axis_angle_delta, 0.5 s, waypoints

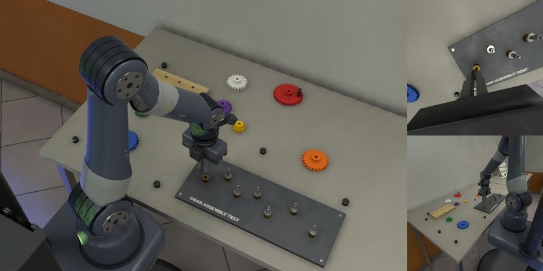R 346 -106 78, 0 0 -100, -13 -99 0, 9. Base. Camera -330 -480 1177, 54 30 -78, 49 -87 0

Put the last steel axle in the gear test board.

position: -0.2 -0.4 -0.7; rotation: -0.61 -0.38 -0.70 0.7; gripper: 0.0
base: 0.0 0.0 0.0
